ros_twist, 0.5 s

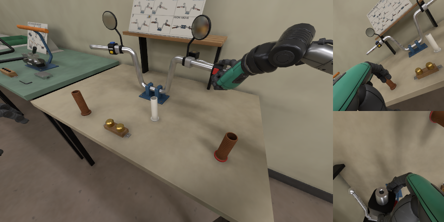R 618 -250 257, 99 14 -9, -10 12 -99, 44, tips 15 18 124, 24 76 125, 6 77 125, -10 43 56, -22 42 51. L 422 349 186, 43 -17 -89, -83 31 -46, 66, tips 15 -6 124, 23 -87 126, 7 -87 125, -10 -41 66, -22 -39 59. Base. Head -6 26. Camera 197 -9 427, 76 -9 -64, -10 -100 2

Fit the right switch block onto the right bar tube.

right_twist: {linear: {x: 0.002, y: -0.002, z: 0.009}, angular: {x: 0.52, y: 0.48, z: 0.00}}
right_gripper: {position: 0.029}
right_thumb: {thumb_x: 0.000, thumb_y: 0.000, thumb_z: 0.000}
right_index: {index_x: 0.000, index_y: 0.000, index_z: 0.000}
right_middle: {middle_x: 0.000, middle_y: 0.000, middle_z: 0.000}
right_ring: {ring_x: 0.000, ring_y: 0.000, ring_z: 0.000}
right_little: {little_x: 0.000, little_y: 0.000, little_z: 0.000}
left_twist: {linear: {x: 0.000, y: 0.000, z: 0.000}, angular: {x: 0.00, y: 0.00, z: 0.00}}
left_gripper: {position: 0.066}
left_thumb: {thumb_x: 0.000, thumb_y: 0.000, thumb_z: 0.000}
left_index: {index_x: 0.000, index_y: 0.000, index_z: 0.000}
left_middle: {middle_x: 0.000, middle_y: 0.000, middle_z: 0.000}
left_ring: {ring_x: 0.000, ring_y: 0.000, ring_z: 0.000}
left_little: {little_x: 0.000, little_y: 0.000, little_z: 0.000}
cmd_vel: {linear: {x: 0.000, y: 0.000}, angular: {z: 0.000}}
head: {pan: 0.00, tilt: 0.00}
